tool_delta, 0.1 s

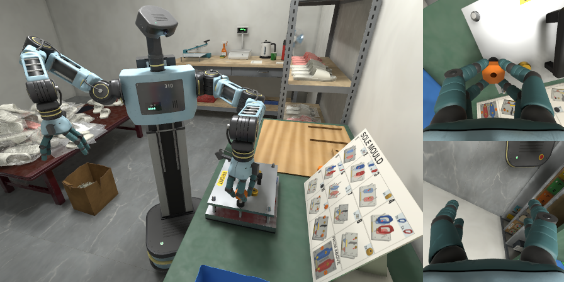R -532 406 694, 0 100 0, 97 0 24, 112, tips 19 -66 131, 19 66 131, -19 66 131, -19 -66 131. L 77 478 535, 0 100 1, 59 0 81, 14, tips 19 15 130, 19 -15 130, -19 -14 130, -19 14 130. Base. Camera 603, -1 48 88, 100 3 0

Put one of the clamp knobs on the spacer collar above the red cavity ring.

R500500500 L500500505500500497486t499484493i501528484m501528485r501471483 B500500500
